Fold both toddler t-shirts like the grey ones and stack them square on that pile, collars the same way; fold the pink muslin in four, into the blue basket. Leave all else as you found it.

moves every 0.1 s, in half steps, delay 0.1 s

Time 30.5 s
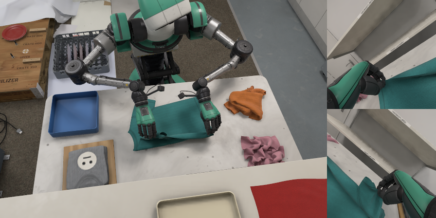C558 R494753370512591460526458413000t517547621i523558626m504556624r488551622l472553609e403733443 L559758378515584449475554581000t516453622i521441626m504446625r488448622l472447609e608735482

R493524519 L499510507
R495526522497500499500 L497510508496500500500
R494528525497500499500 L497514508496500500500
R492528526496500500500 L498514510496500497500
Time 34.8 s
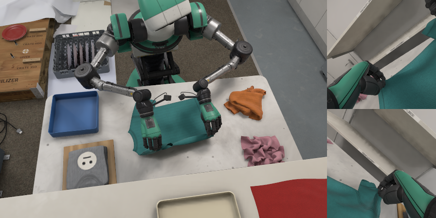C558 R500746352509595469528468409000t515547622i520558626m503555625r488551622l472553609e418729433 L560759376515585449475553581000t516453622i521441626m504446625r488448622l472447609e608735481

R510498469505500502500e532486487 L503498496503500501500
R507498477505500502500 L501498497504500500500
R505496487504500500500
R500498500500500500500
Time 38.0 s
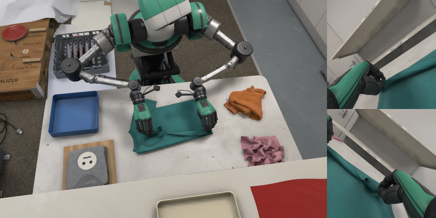C558 R490766381516585450525448419000t515547622i520558626m503555625r488551622l472553609e394738451 L558765385517579441477561576000t516453622i521441626m504446625r488448622l472447609e611740486

hold
hold
hold
hold
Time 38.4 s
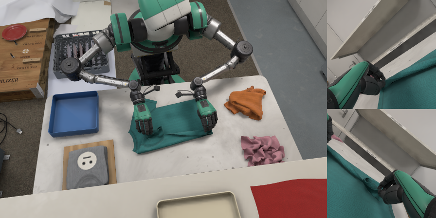C558 R490766381516585450525448418000t515547622i520558626m503555625r488551622l472553609e394738451 L558765385517579441477561576000t516453622i521441626m504446625r488448622l472447609e611739486

R498498501
R498498501
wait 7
R500498500497500499500
Rt503519490i500482493m501495497r500501500l500501501 Lt502480489i499517493m500505497r500499500l500498500
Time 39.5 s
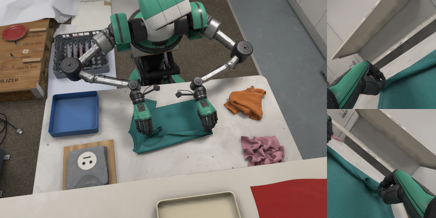C558 R490766381516585450525448419000t515547622i520558626m503555625r488551622l472553609e394737451 L558765385517579441477561576000t516453622i521441626m504446625r488448622l472447609e611739486

R499498503500500500500t501503498i501494497m501502499r499508501l499508501 L499500503t501496497i500507497m500497499r499492501l500493500
R500498504503500501500t500484502i501506499m501511500r500513500l500514500 L500498504t499515501i500495499m500488500r500486500l500486500
R498498505503500501500t499477503i500511500m501512501r500517500l500515500 L498498505503500501500t499522503i501490500m501487501r500483500l500484500
R499498507505500502500t499475503i499512500m500513501r500511499l501509500 L498498505504500500500t499524503i500488500m500487501r500489499
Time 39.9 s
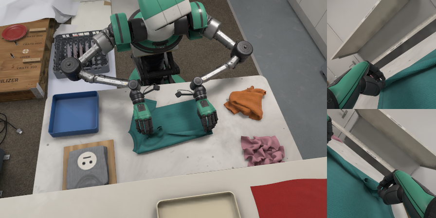C558 R490765381516585450525447419000t516545622i521559625m504558624r487557622l472559610e394737451 L558765385517579441477561576000t516456621i521441625m504442624r487442622l472441609e611739487

R497498508t500487501i500507500m500506500r500507500l501507500 L497496508504500500500t500513502i500493501m500494501r500494500l500493500
R499496507505500502500t500496500 L497496508505500502500t500504500i500498500
R497498508t500501500 L497496508
R498496510505500502500 L497498508504500500500t500499500
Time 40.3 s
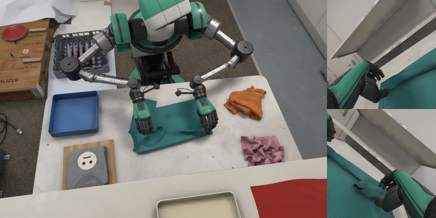C558 R489765383515587453525451417032t515523624i521570625m504569625r487569622l473571610e394737451 L557764386517581444476558578032t515477625i521430626m504430625r487430622l472428609e611739487

R498498510 L498498510505500502500
R499496507503500501500 L499496507505500502500
R498498505505500502500 L499496507
R498498505 L498498505503500501500
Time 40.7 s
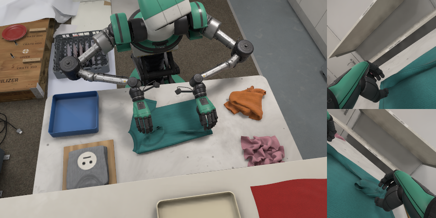C558 R489765385514588455526453415031t515524624i521569625m504569625r487569622l473572610e393736452 L557764388516583447476555580031t515476625i521431625m504430625r487430622l472428609e611738487

R498498505 L500498504503500501500
L499498503
hold
hold
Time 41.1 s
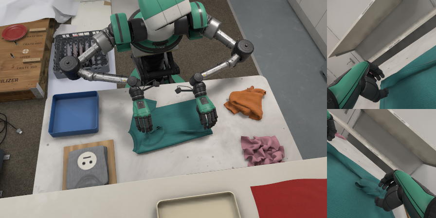C558 R489765385513589457526455415031t515524624i521569625m504569625r487569622l473572610e393736452 L556764389515584448476554581031t515476625i521431625m504430625r487430622l472428609e611738487

hold
R502498499504500500500t500494500i500506500m500506500r500506500l500506500 L499498498504500500500t500505500i500495500m500495500r500494500l501495500
R504496498508500503500t500489500i500511500m500512500r500511500l500512500 L498496496508500503500t500511500i500489500m500489500r500489500l501489500
R506496493511500504500t500486500i500514500m500514500r500514500l500514500 L497494493513500505500t500514500i500486500m500486500r500488500l501487500
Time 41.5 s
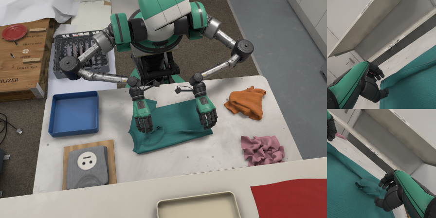C558 R489764385513590459526457414036t515522625i521572625m504572625r487572622l473575610e393736452 L556764389515585450475552582035t515478625i521428625m504428625r487427622l472425609e611738486

R507494492515500504500 L495492489520500504500r500490500e491482482
R509494491520500506500 L494492487522500505500l500495500e487478477
R509496491521500508500 L494494487526500508500
R508494494520500506500e523486478 L495494489528500507500
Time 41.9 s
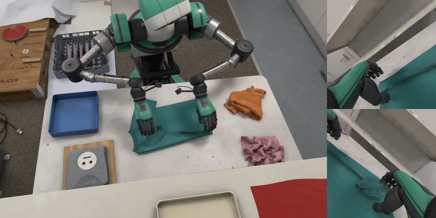C558 R490764384509595471528469409060t515510624i521584625m504584625r487584622l473587610e397735448 L555763387511592463473538588059t515490625i521416625m504416625r487416622l473413610e609735483

R506494495522500505500e523484478 L495496489528500507500
R505496496523500507500 L494496492526500508500
R505500496521500508500 L497498493526500508500
R503502496515500504500 L497500495520500506500
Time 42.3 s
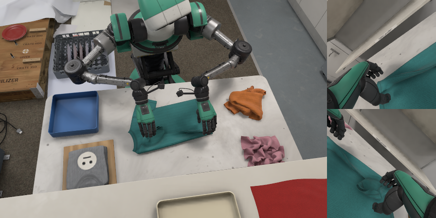C558 R491763383504599487529486405060t515509624i521584625m504584625r487584622l473587610e402732443 L554763386505598483472518594060t515490625i521416625m504416625r487415622l473413610e605732478

R502508499510500502500 L497506499512500503500
R500516500505500502500 L498514501508500503500
R499524503505500502500 L498520501505498502500
R499522503 L498520501504500500500
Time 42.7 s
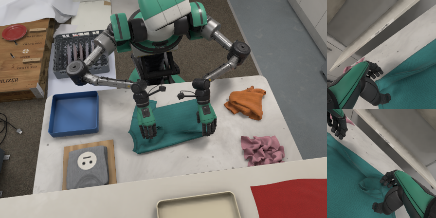C558 R492766383502600494529494404060t515509624i521584625m504584625r487584622l473587610e405732441 L553765386502600493471507596060t515490625i521416625m504416625r487415622l473413610e603731475

R499516503 L497514504503500501500
R497508508 L497506508503500501500
R496502515 L495502513
R494498520 L494500520
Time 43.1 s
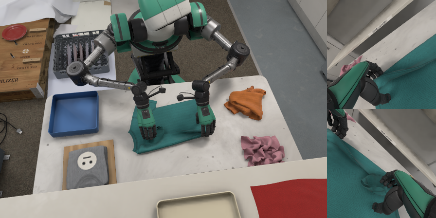C558 R491769385502600495529495404060t515509624i521584625m504584625r487584622l473587610e404734442 L552768387502600495471505596060t515490625i521416625m504416625r487415622l473413610e602733475

R494500525 L493500528
R495500527503500501500 L492498530e511494510
R494500529 L492498530
R494500529500500500500 L492500530
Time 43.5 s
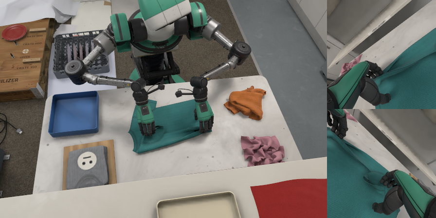C558 R490769390501600496529496404060t515509624i521584625m504584625r487584622l473587610e402734443 L551768392502600495471505596060t515490625i521416625m504416625r487415622l473413610e604732477

R493500528 L491502528
R493500528 L492500526
R493500528 L492500526
R495500527 L491500528
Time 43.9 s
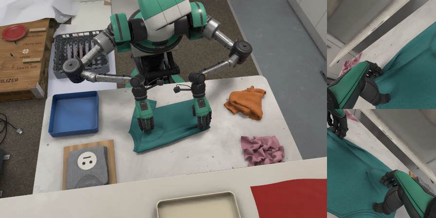C558 R489770396501600495529495404060t515509624i521584625m504584625r487584622l473587610e399733446 L549768398502600495471505596060t515490625i521416625m504416625r487415622l473413610e606733479

R495500527 L490500527
R493500528 L492500526
R492498526 L494500525
R494498525e491490509 L496500524
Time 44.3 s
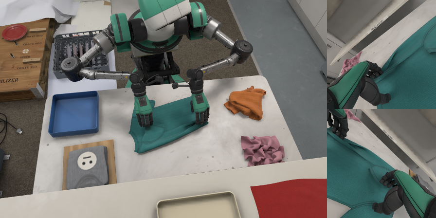C558 R487770402501600495529495404060t515509624i521584625m504584625r487584622l473587610e396733448 L547768404502600495471505596060t515490625i521416625m504415625r487415622l473413610e608733481

R497498521 L495498522
R495492518503500501500 L497494521503500501500
R494486516505500502500 L498488519
R496474515 L498478519505500502500
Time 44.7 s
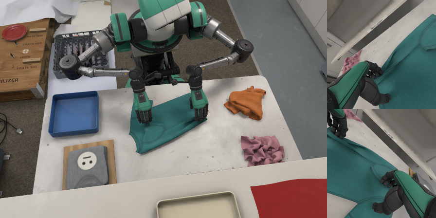C558 R486769406501600497529496404060t515509624i521584625m504584625r487584622l473587610e395732449 L546767409502600496471504596060t515490625i521416625m504415625r487415622l473413610e609733482

R498466514504500500500 L500470518
R499464512505500502500 L501468515504500500500e504480500
R497468508 L502470513
R498474505503500501500 L502478508503500501500
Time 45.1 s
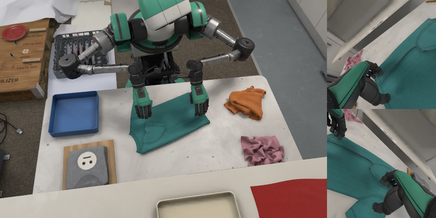C558 R485762409500600500529500404060t515509624i521584625m504584625r487584622l473587610e395730449 L546761412501600499471501596060t515490625i521416625m504415625r487415622l473413610e609731483

R497482504 L501484506
R499490503
hold
hold
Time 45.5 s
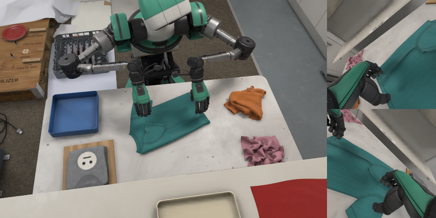C558 R485758410500600500529500404060t515509624i521584625m504584625r487584622l473587610e395729448 L546759413500600500471500596060t515490625i521416625m504415625r487415622l473413610e610729483

hold
hold
R497500504500496500500t500504500i500497500m500497500r500497500l500499500 L498498505500504500500t500496500i500503500m500503500r500503500l500501500
R494500507500492500500t500509500i500491500m500492500r500492500l500493500 L494498512500510500500t500491500i500508500m500508500r500508500l500507500
R492498511500484500500t500513500i500488500m500488500r500488500l500490500 L491498518500518500500t500487500i500512500m500512500r500512500l500510500
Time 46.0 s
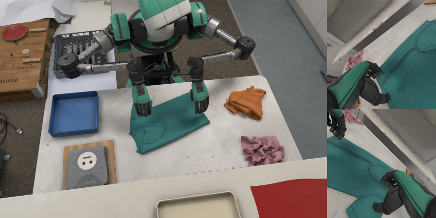C558 R485759410500600501530501405057t515511625i521583625m504583625r487583622l473586610e395728449 L546759414500600500473500596057t515489625i521417625m504417625r487417622l473414610e610729483

R489498514500478500500t500511500i500488500m500488500r500488500l500491499 L489498523500526500500t500489500i500512500m500512500r500512500l500510499
R486500518500474500500t500503499i500498500m500499500r500495500l500494499 L488500526500530500500t500496500i500502500m500501500r500506500l500506499
R484500518500472500500t501513497i499493499m500498499r500497500l500495500 L485500529500534500500t501486497i500507499m500504499r500504500l500505500
R484500518500472500500t500502500i500498500m500498500l500498500 L487498528501536502500t500498500i500502500m500503500l500502500
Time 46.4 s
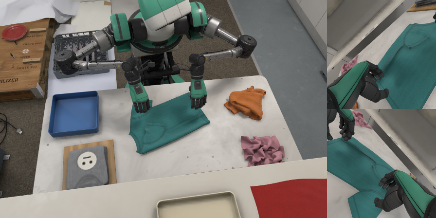C558 R482759413500600500546500411036t515522624i521572625m504573625r487571622l473575609e390728454 L543759419500600500493500600035t515478625i521428625m504427626r487429622l473425609e613730487

R487500519500470500500t501506499i500496499m500497500l500498500 L489498527503534501500t500494498i500506499m500504499l500502500
R487500519500470500500t501514496i500492498m500494499 L489500527502534499500t499505501i500500501m500501500
R488500517500470500500t500498501i500501501m500501501 L488500526500536500500i500499500e516496524
R488500517502470499500t500503500i500498500m500499500l500499500 L490500525501536502500
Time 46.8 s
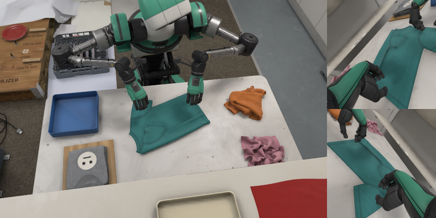C558 R479759417499600500565500424018t516534622i521565624m504568624r487570622l473572609e384726462 L540759425501600500519500598027t515473624i521432625m504430625r487430622l473428609e616731492

R489500519502470499500t499489503i500505502m500501501 L491500522501534502500
R491500518500472500500 L491498522501534502500
R492500515500472500500 L491498522500536500500
R492500515500470500500i500501500 L493500519500536500500
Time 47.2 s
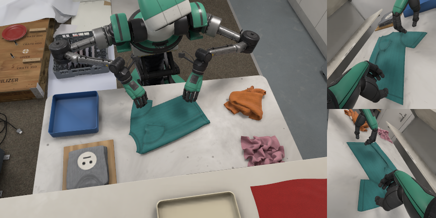C558 R477759421500600500580500440029t515526624i521569626m504569625r487570622l473572609e381724468 L538759430500600500545500589030t515476624i521431625m504430625r487430622l473428609e618730496

R492502515500470500500 L495500518501534502500
R494502516502470499500 L495500518501534502500
R496500515502470499500 L494500516500536500500
R498500514500472500500 L496500515500534500500
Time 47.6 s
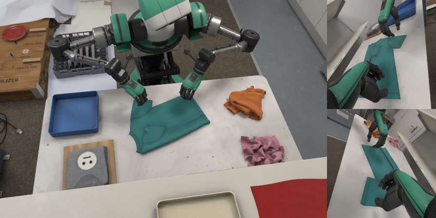C558 R475759424500600500591500460030t515524625i521569626m504569625r487570622l473572609e379724471 L537759434500600500567500574030t515476624i521430625m504430625r487430622l473428609e620731499

R498504514500472500500 L498502514500532500500
R498514514500476500500 L500512513501530502500
R497524512500478500500 L499520512501526502500
R499530512500482500500 L498526510502522499500e502504504
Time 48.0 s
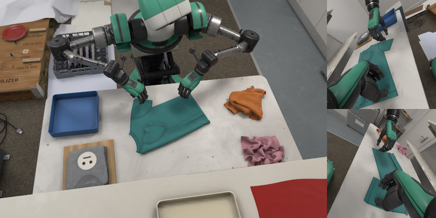C558 R475761427500600500598500478030t515524625i521569626m504569625r487570622l473572609e379724472 L536761437500600500583500556030t515476624i521430625m504430625r487430622l473428609e620733500

R498532510500484500500 L500528509502520499500
R499528507500488500500 L501522506500514500500
R500518504500492500500 L500516504500508500500
L499506503500504500500
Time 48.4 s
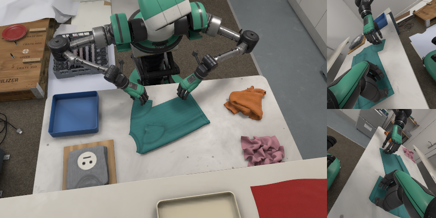C558 R474768428500600500599500489030t515524625i521569626m504569625r487570622l473572609e379724472 L536766438500600500589500545030t515476624i521430625m504430625r487430622l473428609e620734501

hold
L500500500
hold
hold
hold
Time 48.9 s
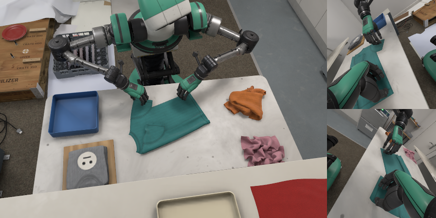C558 R474768429500600500599500490030t515524625i521569626m504569625r487570622l473572609e379724472 L536767438500600501590500544030t515476624i521430625m504430625r487430622l473428609e620735501

R498504501 L501502502
R499510503 L499508503
R501514502 L500514504
R501516502 L500516504
R501514502 L502514504
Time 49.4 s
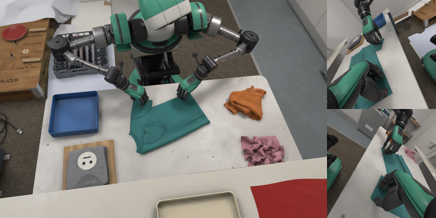C558 R474770429500600500600500490030t515524625i521569626m504569625r487570622l473572609e379724472 L536768439500600501590500544030t515476624i521430625m504430625r487430622l473428609e620735502

R499508503 L501508502
L500506500
Lt501500500m500501500
R500506500t501500500 L500504500
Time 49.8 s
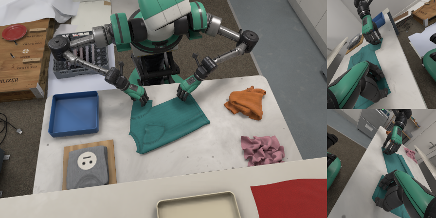C558 R474771429500600499599499490030t514524624i521569625m504569625r487570622l473572609e378724473 L536770439500600500590500544030t514476624i521431625m504430625r487430622l473428609e620736502

Rm500501500 Lm500500501
R498504501 Lm500500501
hold
Rt502501500i501501500 Li500500501
R500504500 L500502500t502500501
Rm500501501
hold
Rt501500500 Li500500499m500499501
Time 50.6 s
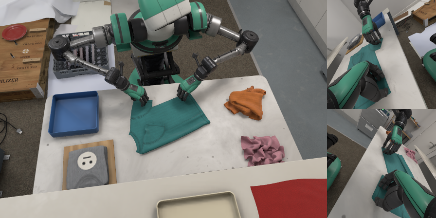C558 R474771429500600499599500490030t516525624i521569625m504569625r487570622l473572609e378724473 L536770439500600500590500544029t515475625i521431625m504431626r487430622l473428609e620736502

hold
Rm499501501
Rt500502500m500499500r500495500l500496500 Lt501498499i500501500m500501500r500502500l500502500
Rt500508499i499497500m500498500r500494500l500495500
R502504499t500513497i499494499m500497499l500495500
Rt501513497i499493499m500496499r500497500l500497500 L500504500t500499500i500499500m500501500r500502500l500502500
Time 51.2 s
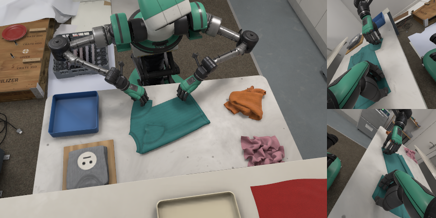C558 R475771429500600499599500490025t516528624i521568625m504568625r487566622l473568609e378724473 L536770439500600500590500544027t516474624i521432625m504432625r487432622l473429609e620736502

Rt500507498i500495499r500497500l500497500 Lt500495500i500501500m500502500r500505500l500505500
Rt500500501i500499500l500497500 L500504500t500492498i500503499m500502499
R498504501t499496501r500497500 Ll500504500
Rt500495502i500501501m500500501l500498500 Lt500496499i500502500m500502500r500502500l500503500
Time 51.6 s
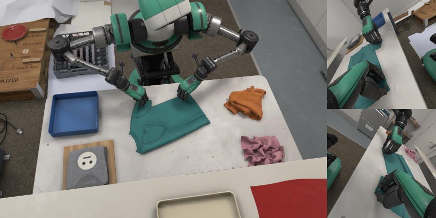C558 R475771429500600499599500490012t516537622i520563624m504565624r487562622l473564609e379725472 L536770439500600500590500544020t516469623i521434625m504434625r487436622l473434609e620736502

Rt500496501 Lt500501501m500501501
Rt500497501i501502501 L500504500i500499501m500500501
Rr500499500l500499500 Lt500502501r500501500
Rm500499500 Li500499500m500500501r500502500l500501500
Rt500498500 L500504500r500501500
R500506500t500497501m500500501r500502500l500502500 Lt499503501r500499500l500498500
R502504499i500501501m500500501r500504500l500504500 L497504499t499502501l500498500
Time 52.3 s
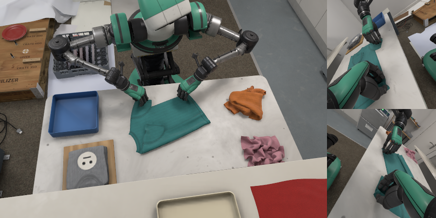C558 R475771429501600499599499490016t515532623i521563625m504564625r487560622l472562609e379725472 L536770439500600500590500544017t516467623i521435625m504436625r487439622l472437609e620736502

Rt500501500i500501500r500499500l500499500 Lt500497500i500501500r500501500l500501500
Rt500506499i500498500m500499500 Lt501492498i500504500m500501500
Rt500505499i500499500r500496500l500496500 Lt501491497i500505499m500502499
R502504499t500507498i500497499m500499499 Lt501487496i500507498m500504499r500501500l500502500
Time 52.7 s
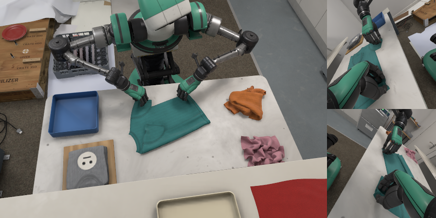C558 R475771429500600499599500490015t515533624i521562625m504563625r487561622l472562609e379725472 L535770439500600500590500544015t515466624i521436625m504437625r487439622l472437609e620736502

Rt501508497i500496499m500498499 L497504499t500491497r500501500
R500504500t501513496i500493498m500497499r500499500l500499500 Lt501488495i499507498m500504499
R502504499t502514495i499493498m500496499 L497504499t501488495i499507498m500504499r500501500l500501500
Ri499494498 Lr500501500
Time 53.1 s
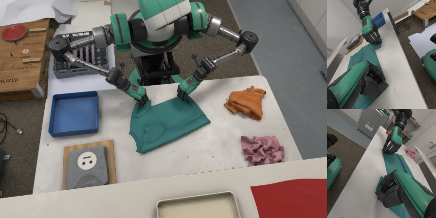C558 R475772429500600499599500490003t516542621i521558624m504560624r487558622l472560609e379725472 L535770439500600500590500544001t516456621i521441623m504440623r487440622l472439609e620736502

Rt501510496r500499500l500499500 Lt501490496r500501500l500501500
R500504500t501508497i500495499m500498500 Lt501492497i500506499m500502500r500501500l500501500
Rt501506498m500499500r500499500l500499500 Lt501494498i500505499r500501500l500501500
Rt502511496i500493498m500497500r500499500l500499500 Lt501489496i500507498m500503500r500501500l500501500
Ri500492498r500498500l500499500 Li500507498r500502500l500502500
R503506501t502518492i500489496m500495498l500499500 L499506498t502483492i500511496m501505498
Rt502519491i499488496m500495498l500498500 L497506499t502482492m501506498
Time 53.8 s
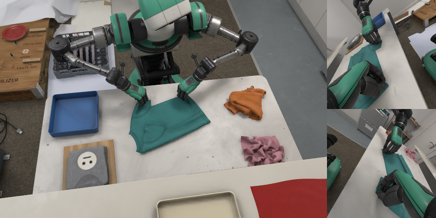C558 R476771429500600499599500490000t516543621i521558624m504557624r487556622l472558609e379725471 L535770439500600500590500544000t516456621i520441624m504442624r487443622l472441609e620736501

R503504501t503522490i499486495m501494498r500499500 L497504499t503480490i500513495m500507498r500501500
R502504499t503522489 Lt503479490
Rt503523489r500499500 L499506498t502479489i499515495r500501500l500501500
R502504499t503523488i499484494m500494497r500498500l500498500 Lt502478489m501507498r500501500
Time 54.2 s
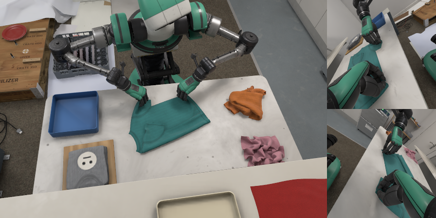C558 R476771429500600500599500490000t516544622i521558625m505556624r487555622l472557609e379725471 L534770438500600500590500544000t517455621i522441624m504444624r487444622l472442609e620737501

L500504500i499516494r500502500l500502500
Rt503523488m500493497 Lt502477488i499516494m501507497
Ll500502500
Lt502477488r500501500
Rt503524488i499483493
hold
Rr500499500
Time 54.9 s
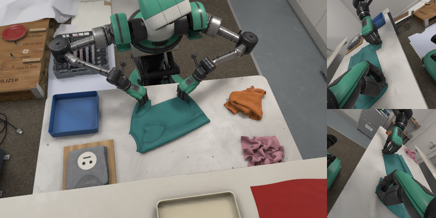C558 R476771429500600500599500490000t516544622i521558625m504555624r487552622l472555609e379726471 L534770438500600500590500544000t517454621i521441625m504445624r487447622l472445609e620737501

hold
R500502500
R500498500m500493497 L501502497
R501490497 L501498497
R503478496503500501500 L501494497
R504468494l500499500 L501488497503500501500i499517493
R505464491t503524488 L503484496
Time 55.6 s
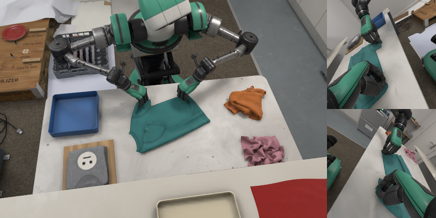C558 R477769429500600500599500490000t516544622i521558625m504555624r487552622l472555609e380726470 L534770438500600501590500544000t516454621i521441625m504445624r487447622l472445609e619736500

R507462486502498499500 L504484494503500501500
R507462481504498500500 L504484494505500502500
R509464476504498500500i499482493m501493497r500499500 L505484491506500504500
R511466473504498500500 L507484488506500504500
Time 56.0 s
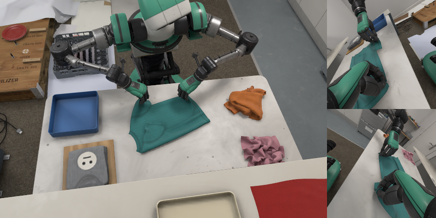C558 R478761426500600502600500491000t516545622i521559625m504555624r487552622l472554609e382726465 L535766437499600503590500544000t517454621i522441625m504445624r487447622l472445609e619736499

R514466469504498500500 L508486485508500503500
R515468466504498500500i497482493m500492497l501499500 L507486486508500503500
R516472464506498499500 L508488485509500505500
R517474461506496499500t503524488 L510488484509500505500
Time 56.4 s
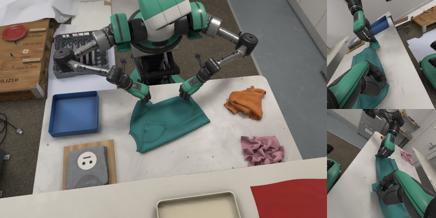C558 R481754419500600506600500492000t516545622i523557625m504555625r487551622l472554609e388728457 L536763434496600509590500544000t517454621i522441625m504445624r487447622l472445609e618735497

R518476458507496501500t504525487i498482492m501492496r500499500l500499500 L510488484511500504500
R520480457507498501500e538496460 L509488482511500504500
R519484456506498499500 L510490480512500506500
R519484456504496500500 L510492480510500506500
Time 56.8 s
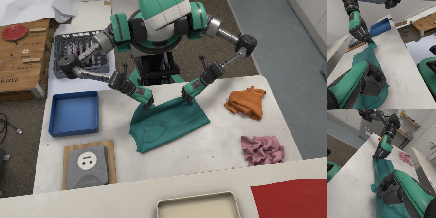C558 R485749410500599512600501495000t515545622i521557626m504555625r487551622l473552609e396729447 L538760431493598517590499544000t517454621i522441625m504445624r487447622l472445609e616735494

R521490455506496499500 L511494481512500506500
R522494452506496499500 L511494481512500506500
R520496453506498499500 L510496480511500504500
R520498453507498501500 L511498481511500504500
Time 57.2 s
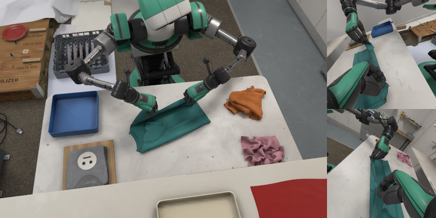C558 R489746400500599517600501498000t515545622i521557626m505555625r487550622l472552609e406729440 L541759427488596525590500544000t517454621i522441625m504445624r487447622l472445609e614736490

R521502455507496501500 L511500481511500504500
R521506455506496499500 L511500481512500506500
R517510457506498499500 L509502482512500506500
R516514459504498500500 L509504482509500505500
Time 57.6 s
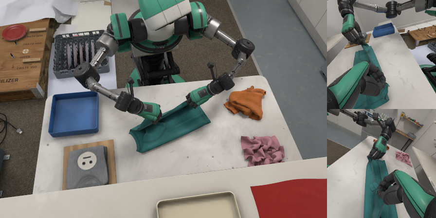C558 R494747391499597523600501500000t515545622i521557626m505555625r487550622l472552609e417728434 L543758423484593533590500544000t517454621i522441625m504445624r487447622l472445609e612736487

R516518464504498500500 L508506485508500503500
R517520465504498500500 L509506487508500503500
R516522468504498500500 L507506488508500503500
R512524470504498498500 L507508488508500503500e493496490
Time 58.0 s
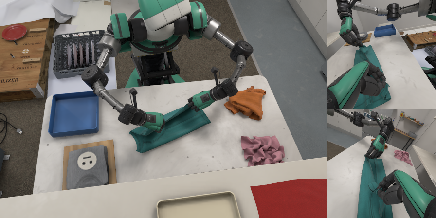C558 R498751382499596527600501502000t515545622i521557626m505555625r487550622l472552609e428728430 L545759420481590539590500544000t517454621i522441625m504445624r487447622l472445609e609737483

R510528473502498499500e534494493 L506510488506500504500
R509530478503498501500e533496495 L505510491504498503500
R508528483e529500495 L504510494503500501500
R506530488502500499500 L505512496503500501500
